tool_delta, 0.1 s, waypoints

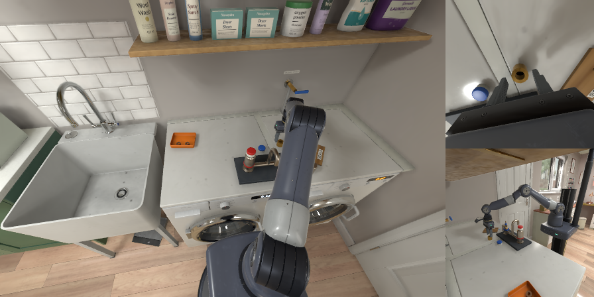R 335 673 671, 0 100 0, 99 0 12, 55. Camera 722, 0 75 67, 100 0 0

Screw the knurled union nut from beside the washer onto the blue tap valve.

R500500521500500500500
